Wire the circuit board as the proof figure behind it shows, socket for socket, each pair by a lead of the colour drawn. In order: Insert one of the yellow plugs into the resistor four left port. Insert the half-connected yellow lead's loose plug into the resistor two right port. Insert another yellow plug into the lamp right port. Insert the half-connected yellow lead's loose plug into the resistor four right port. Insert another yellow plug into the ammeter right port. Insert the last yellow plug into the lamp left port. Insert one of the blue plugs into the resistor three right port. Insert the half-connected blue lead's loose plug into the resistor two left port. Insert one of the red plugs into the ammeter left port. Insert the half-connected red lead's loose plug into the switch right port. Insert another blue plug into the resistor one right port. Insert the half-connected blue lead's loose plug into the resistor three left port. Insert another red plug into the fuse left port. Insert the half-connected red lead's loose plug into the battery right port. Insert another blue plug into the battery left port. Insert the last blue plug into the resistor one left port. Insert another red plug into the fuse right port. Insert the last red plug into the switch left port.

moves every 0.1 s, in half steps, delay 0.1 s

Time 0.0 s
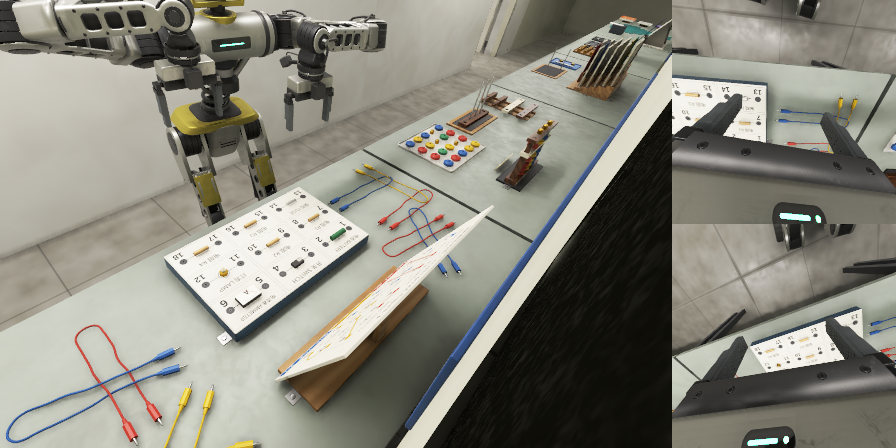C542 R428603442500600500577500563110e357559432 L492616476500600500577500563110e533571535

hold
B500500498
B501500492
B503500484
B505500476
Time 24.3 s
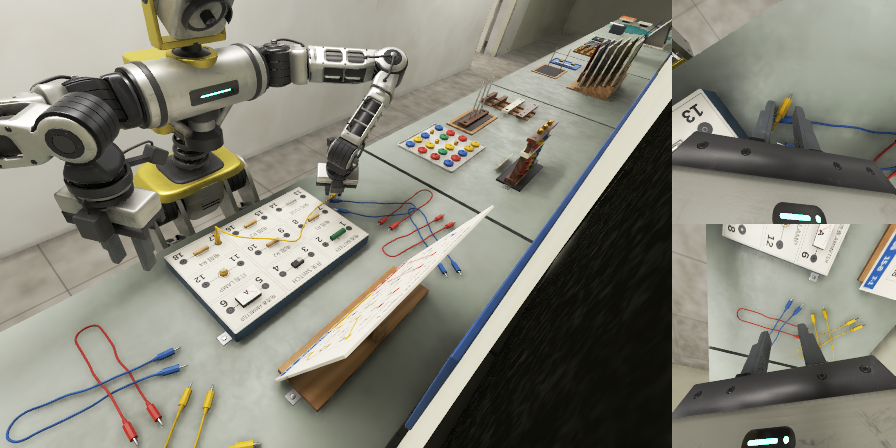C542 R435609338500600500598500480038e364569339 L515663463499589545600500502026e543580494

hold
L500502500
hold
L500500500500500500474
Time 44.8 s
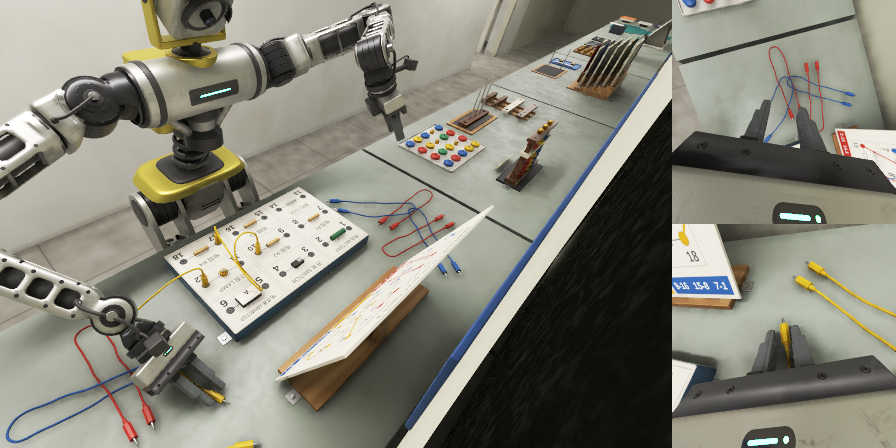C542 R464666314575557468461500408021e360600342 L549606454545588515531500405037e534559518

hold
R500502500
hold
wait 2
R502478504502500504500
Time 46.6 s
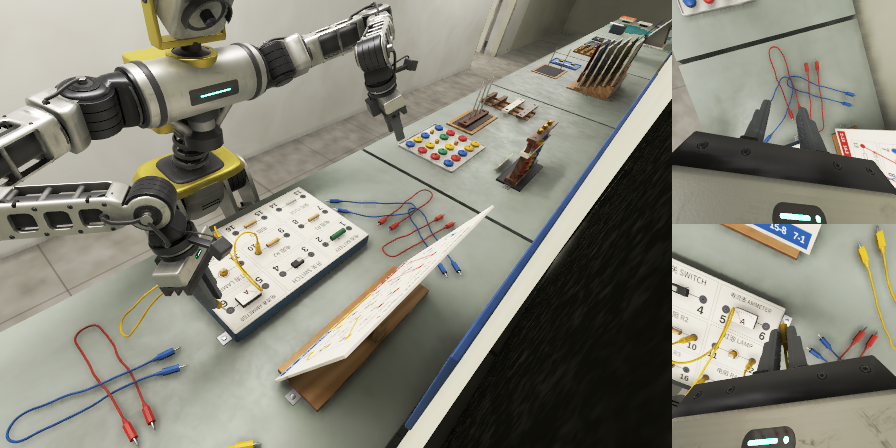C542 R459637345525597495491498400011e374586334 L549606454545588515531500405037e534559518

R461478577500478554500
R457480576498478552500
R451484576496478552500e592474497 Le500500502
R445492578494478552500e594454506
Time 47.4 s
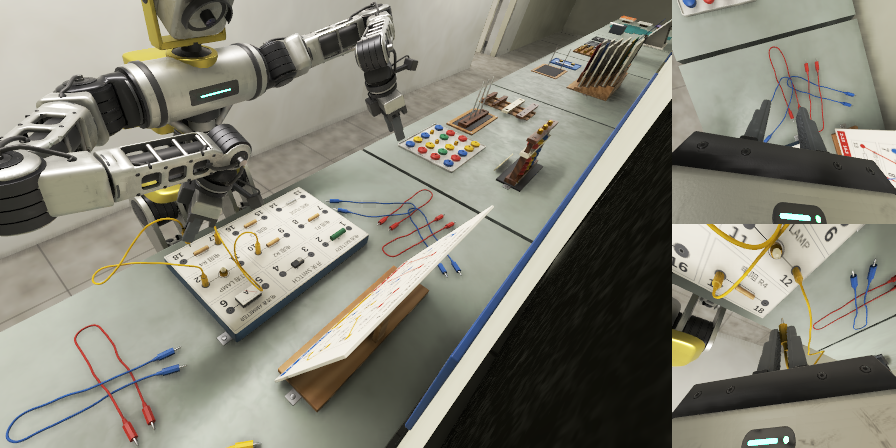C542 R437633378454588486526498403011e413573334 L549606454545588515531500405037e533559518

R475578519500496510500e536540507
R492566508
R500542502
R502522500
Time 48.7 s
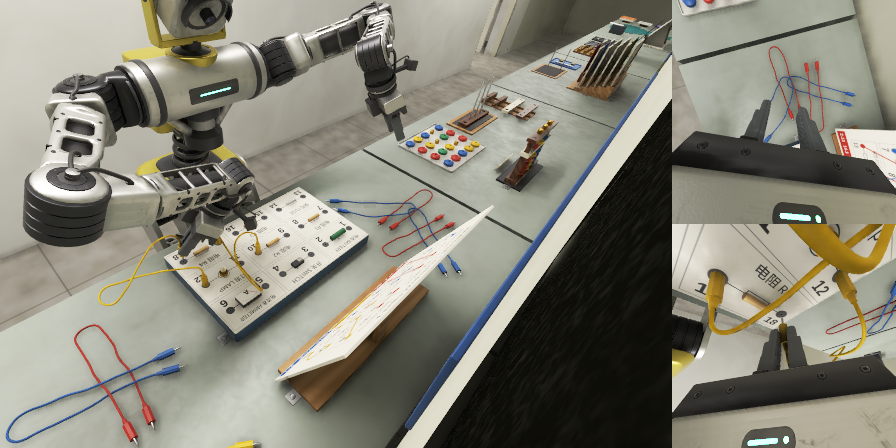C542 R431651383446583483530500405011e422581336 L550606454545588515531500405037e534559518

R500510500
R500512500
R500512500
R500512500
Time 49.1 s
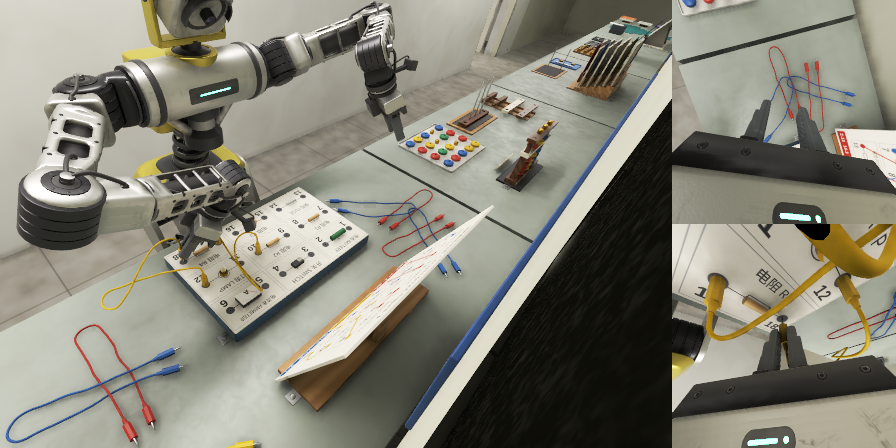C542 R431653383448584484530500405011e421582336 L549606454545588515531500405037e534559518

R502512500
R502512500
R502514500
R502516500
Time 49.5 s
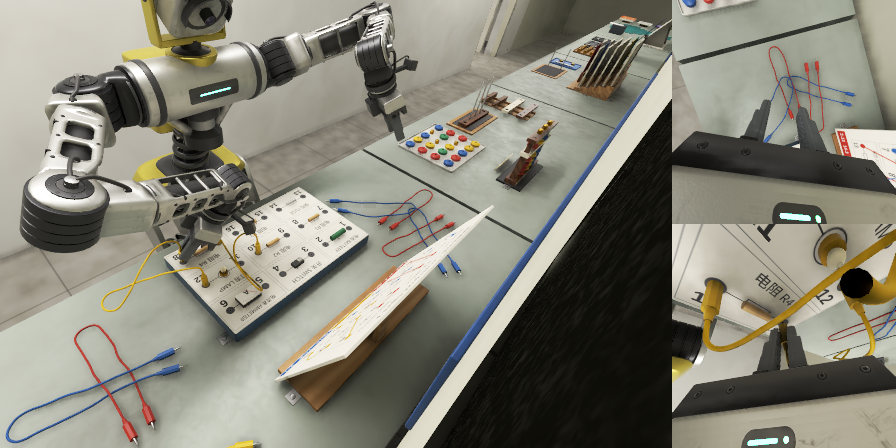C542 R430655383448584484530500405011e421583336 L549606454545588515531500405037e534559518

R502516500
R502516500
R502518500
R502524500
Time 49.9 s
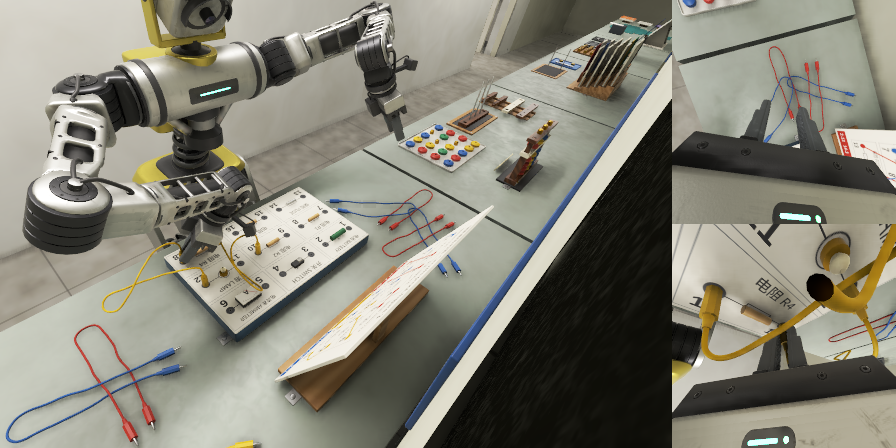C542 R430656383447583484530500405011e422584336 L549606454545588515531500405037e534559518

R500500498500500500500
R502500500502502498500
hold
hold
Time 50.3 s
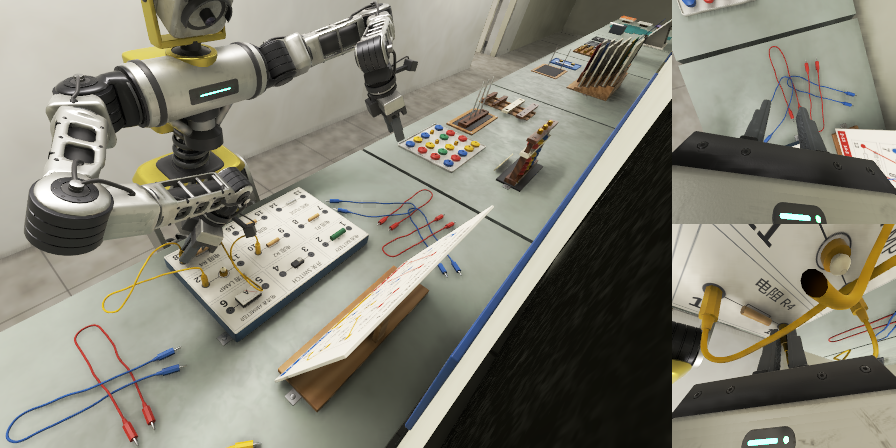C542 R430656383447583484530501405011e422585336 L549606454545588515531500405037e534559518

hold
hold
R502500500500500498514
hold
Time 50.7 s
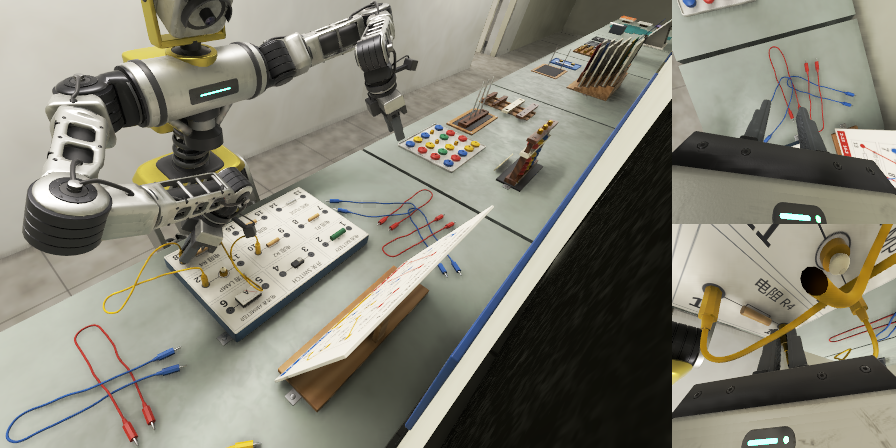C542 R430656383447583484530501404012e421585336 L549606454545588515531500405037e534559518

R502500502500500498500
hold
R500500500
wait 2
R510476502
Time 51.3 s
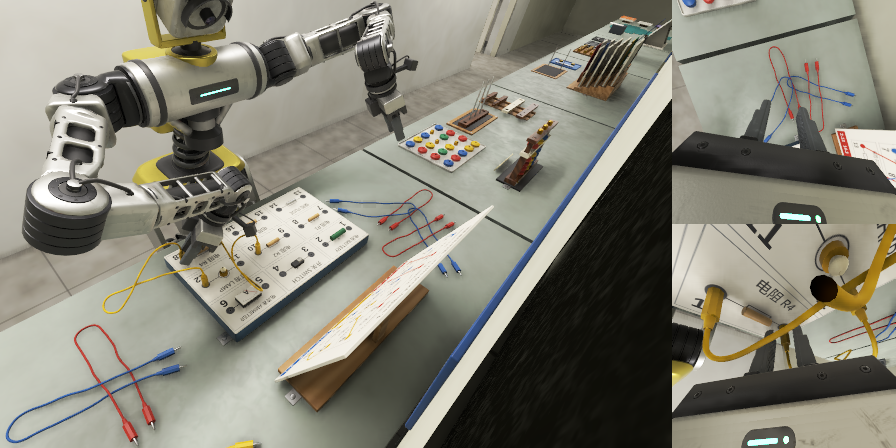C542 R431656383448584484530500404025e421584336 L549606454545588515531500405037e534559518

R520452507500504498500
R530440509504518494500
R532442509508536488500
R532460507511552482500
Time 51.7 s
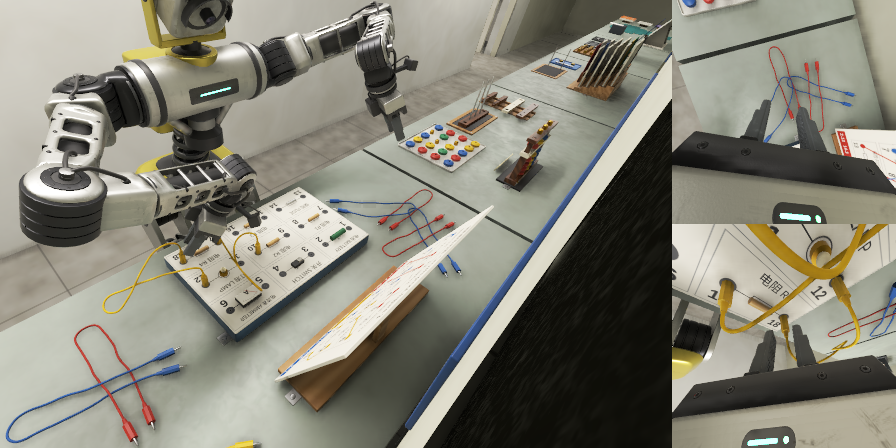C542 R435648385449585488524501403025e421580336 L550606454545588515531500405037e534559518

R532482505511562480500e437490484
R532494503511566478500e430498485
R534498501509566478500e430502487
R534498499505568478500
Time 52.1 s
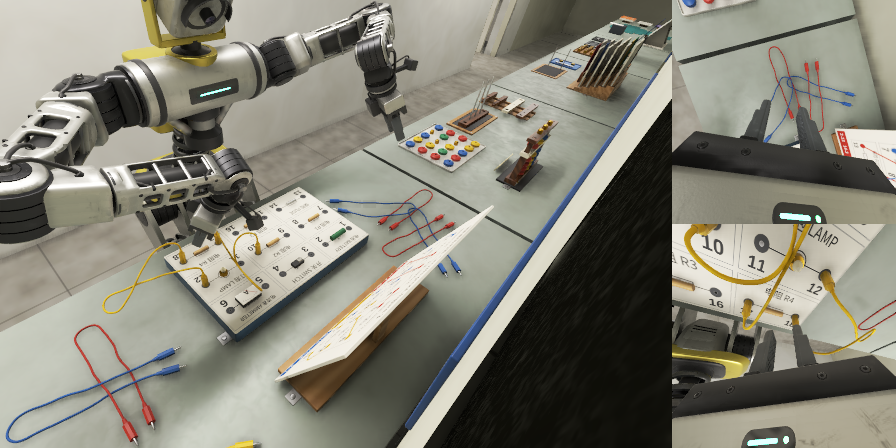C542 R442642386463592514482508402025e408577333 L550606454545588515531500405037e534559518

R536498497503568478500
R536498495503568480500
R538498491503568482500
R538498489501568484500
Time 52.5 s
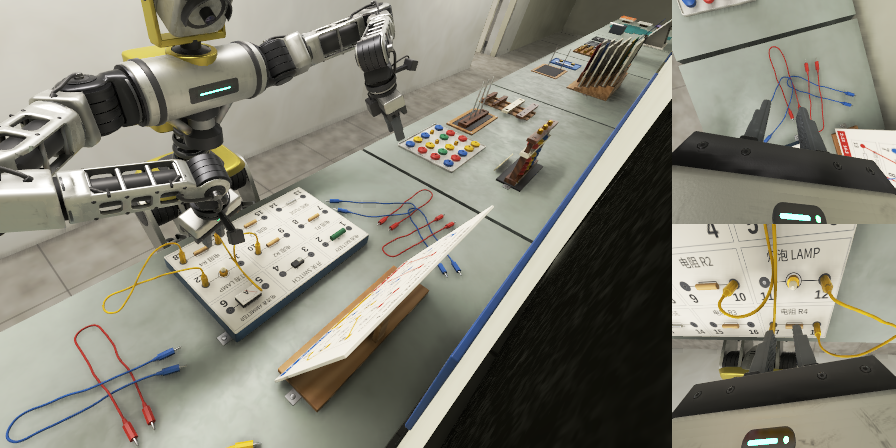C542 R449642385489595530439517423025e394579331 L549606454545588515531500405037e534559518

R539498485499568484500e464496503
R539498483498570488500
R539496479498570490500
R537496477498570494500
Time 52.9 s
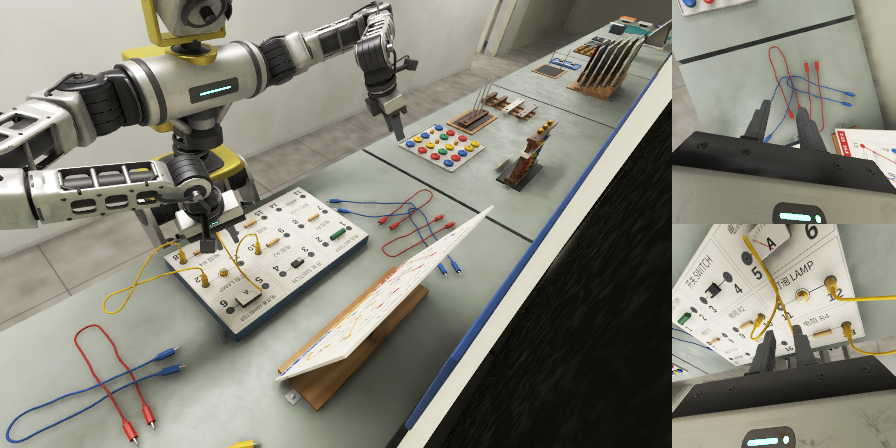C542 R457641382515595528411526462025e387579332 L549606454545588515531500405037e534559518

R535496475498570496500
R533498473500572500500
R531498471500572502503e524490499
R529496469502572506500e532486499
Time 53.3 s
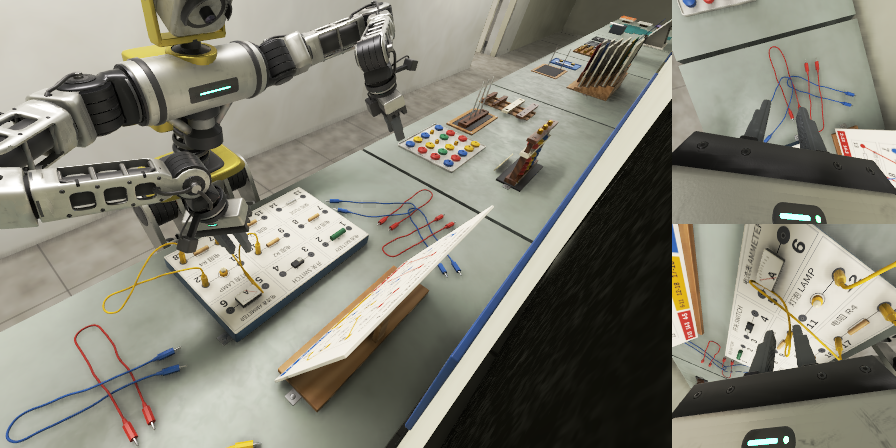C542 R465641377529594515405528511025e388579332 L549606454545588515531500405037e534559518

R527496467504570508500e534490499
R525498467506570510500e536490499
R523500465506570512505e542492502
R521500465509570514500
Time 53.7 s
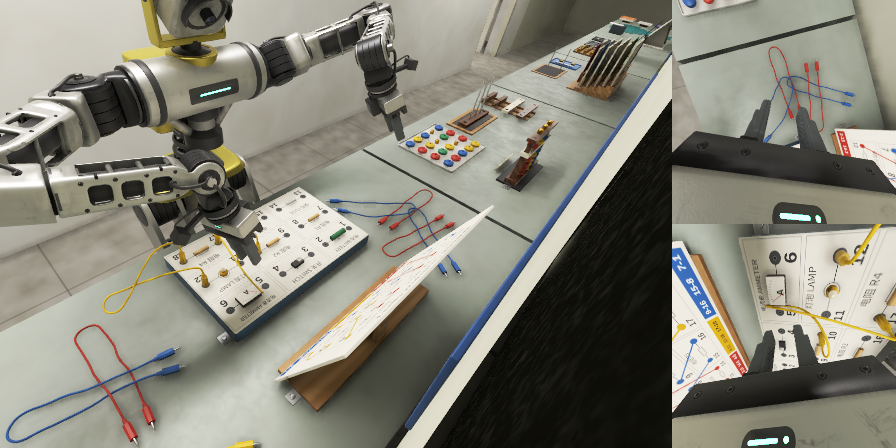C542 R471640370529596502421522558028e395576332 L549606454546588515531500405037e534559518

R519498465511568514500
R517500465513568517500
R517500465515568517500
R515500465519566517500
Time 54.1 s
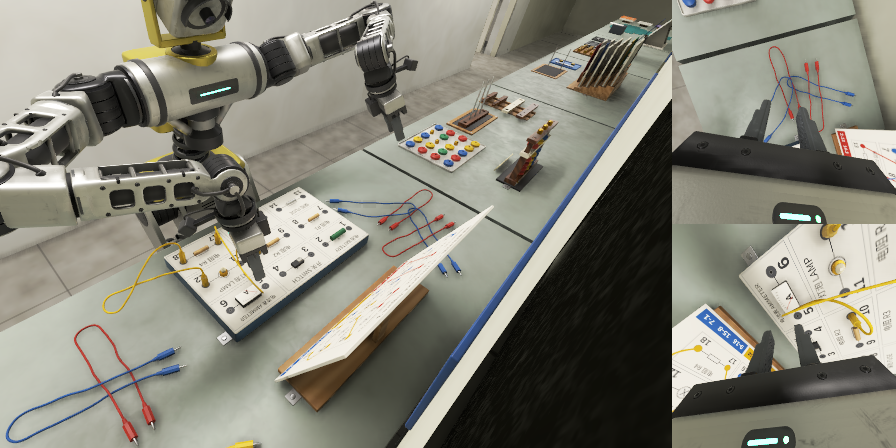C542 R475640363517599498458509590030e402576332 L549606454545588515531500405037e534559518

R513500462521564517503e518498503
R511502460521564517500
R511502460523564517500
R511502460525564517500
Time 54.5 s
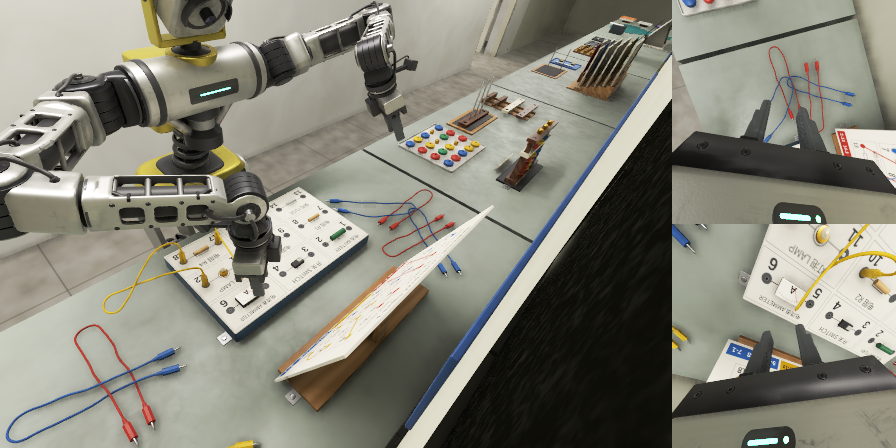C542 R478640355505600507506492600033e406576332 L549606454545588515531500405037e534559518

R511502460527564515500
R510504458528562513500
R508504456530562513500
R506504454532560513503e502512500 Le500500502
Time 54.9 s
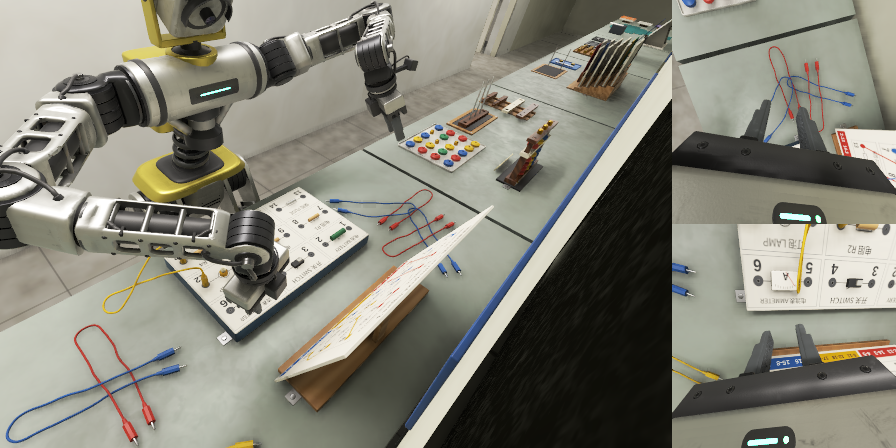C542 R481640346501597526552477582033e408580333 L549606454545588515531500405037e534559518

R506504454532560511500
R506504452532560509500
R504504450534562509500
R500506448536562507500
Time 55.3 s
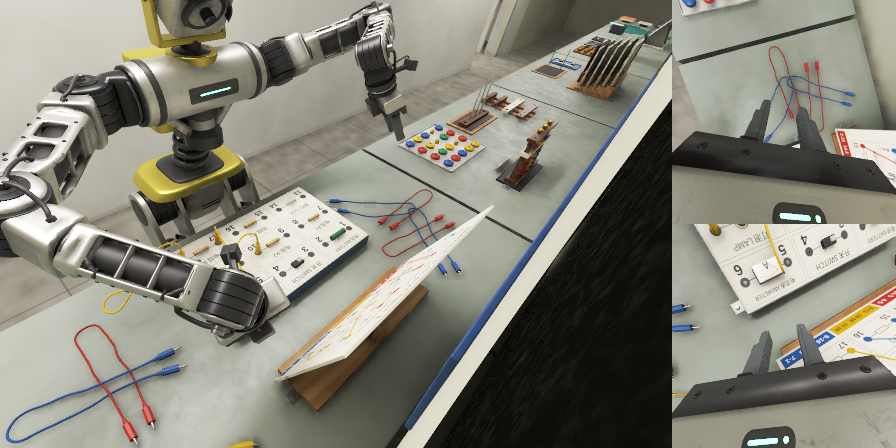C542 R482641336510588546584467544036e408583333 L549606454545588515531500405037e534559518

R500508448534560505500
R496510446534560503500
R496508444534562503503
R492510442532562501500e476520497
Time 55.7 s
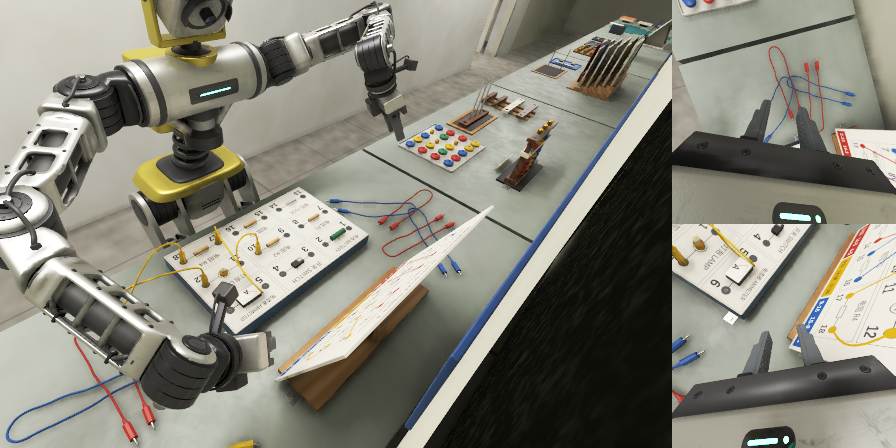C542 R482643323534573559594467487036e405591333 L550606454545588515531500405037e534559518

R490512442532562501500
R486514441530564501500
R484514441528564501500e446538504
R480516441526566501500
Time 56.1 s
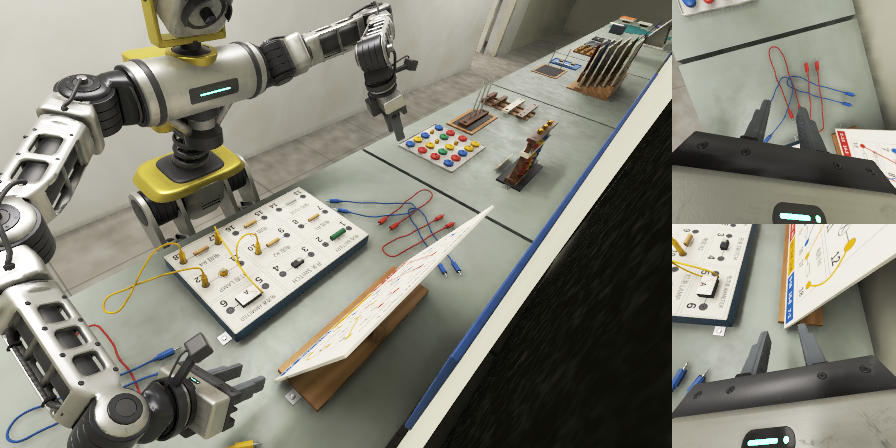C542 R480645312557561555580476445039e400594332 L550606454545588515531500405037e534559518

R476520441524566503500
R476522445522564505500
R478526453518560507500
R483528465514550509500
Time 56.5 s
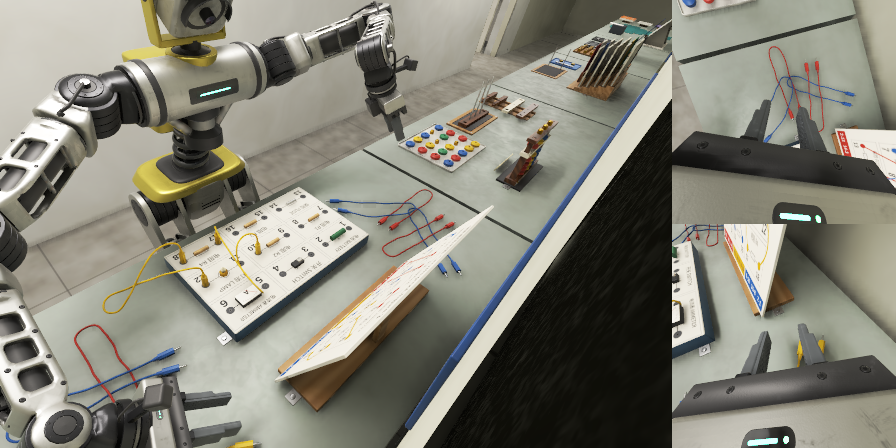C542 R475649300577555532544491411039e386599334 L549606454545588515531500405037e534559518

R491528476510536508500
R498524488506520504500
R500516496502508502500
R502508500
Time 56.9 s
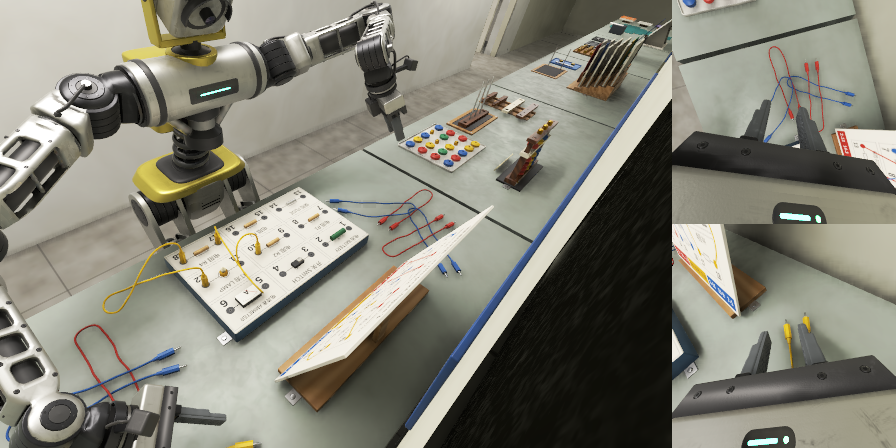C542 R473655294581557515518500402039e380600335 L549606454545588515531500405037e534559518

hold
hold
hold
R508514502500500500488
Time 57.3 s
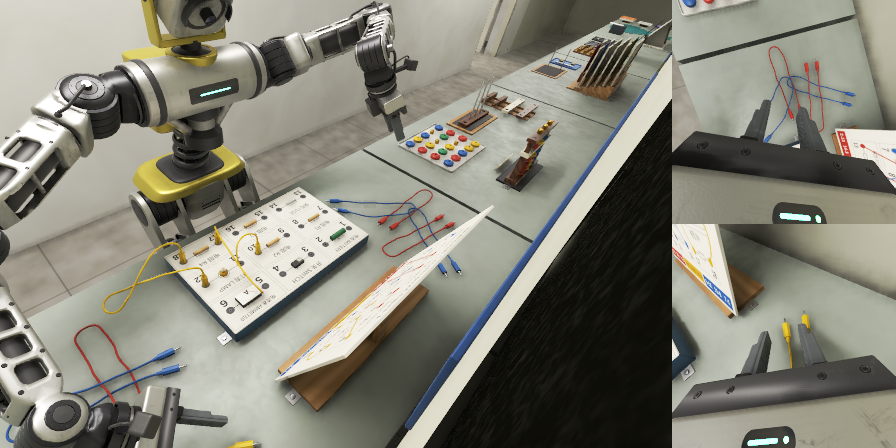C542 R473656294581557514517500401039e381600335 L549606454545588515531500405037e534559518

R520532503500500500482e524528503
R528544505
R528546505
R520534505
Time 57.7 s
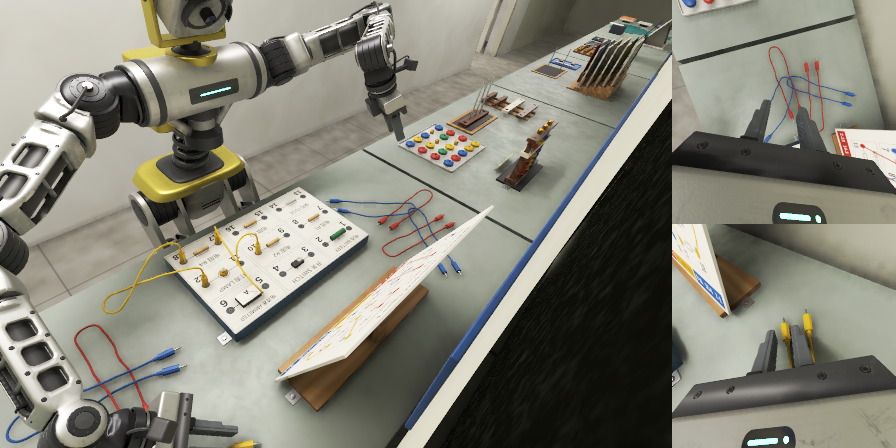C542 R477663295581557514517500401021e385605335 L549606454545588515531500405037e534559518

R512520502e514522507
hold
hold
R500502500500498502479
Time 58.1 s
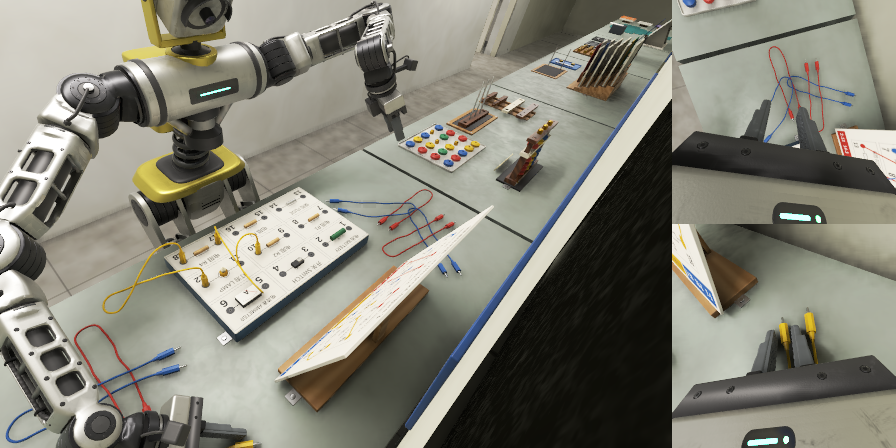C542 R479666295581557514517500401021e389609337 L549606454545588515531500405037e534559518

hold
R500502500500500500500
hold
hold
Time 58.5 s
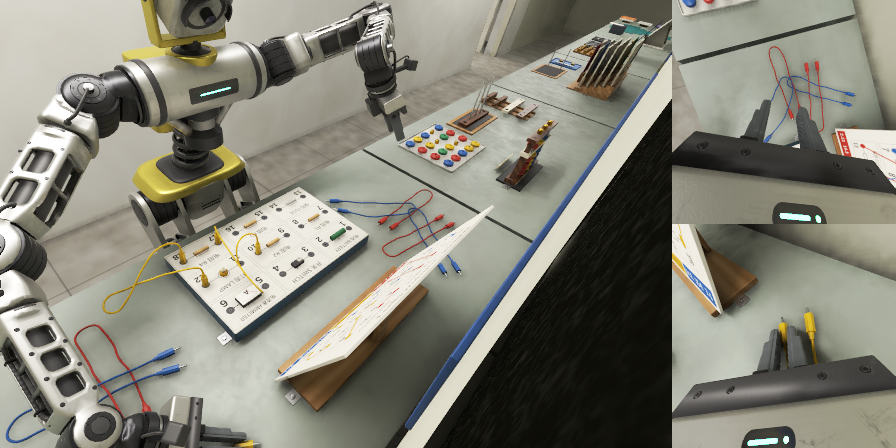C542 R479666295581557514518500402011e389609336 L549606454545588515531500405037e534559518

hold
R500476504498498506500
R500448510498492512500
R499426528491484526500
R498426550487476540500
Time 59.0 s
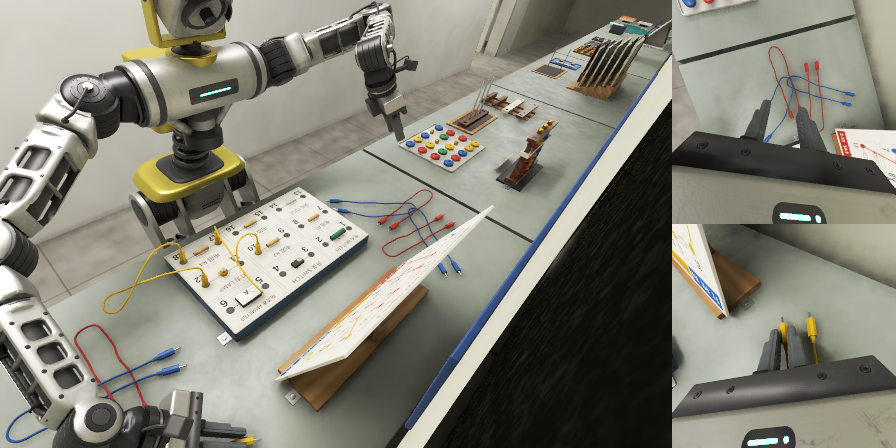C542 R479661296578561515520500402011e387605335 L549606454545588515531500405037e534559518

R494438558482470545500
R490456560480468545500
R488468562478468543500
R486470562474468543500
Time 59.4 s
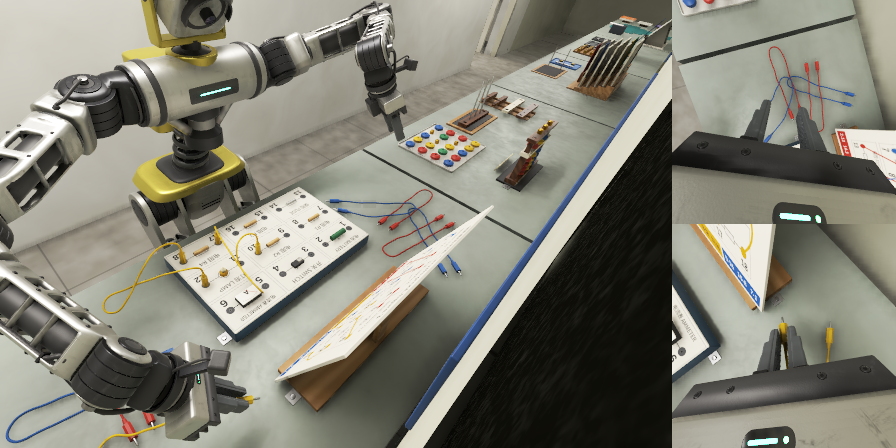C542 R478648308552583520540497408011e388591332 L549606454545588515531500405037e534559518

R484474561472466541500e530456495
R484476561473466539500
R482478561471466537500
R482480561469464535500
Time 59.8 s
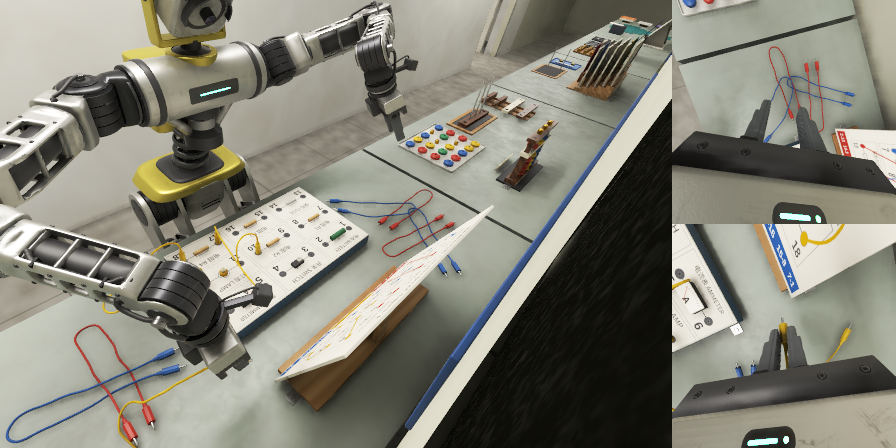C542 R475643321520597510562495422011e393583331 L549606454545588515531500405037e534559518

R480480561467464533500
R480480561465464531500
R480482561463464529500
R478484561463464527500e552472510
